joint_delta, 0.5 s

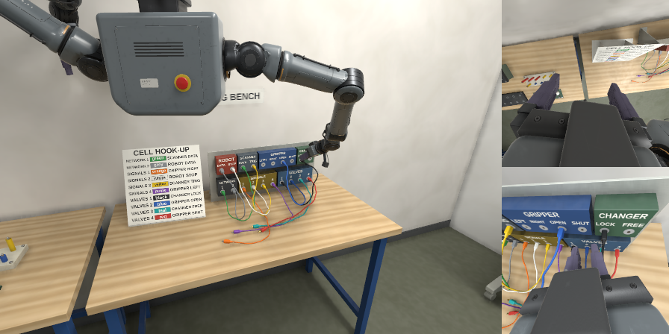R joints 1 80 -47 81 0 29 59, 442 -523 248, 65 45 -61, 57 -82 1, 23. L joints 38 137 -11 135 -77 47 123, 243 438 685, 10 -2 -99, 2 -100 2, 94. Torso joints 701. Base. Camera -850 -263 714, 93 2 -38, 2 -100 0

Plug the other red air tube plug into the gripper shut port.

R508548448552395588314500 B500500500
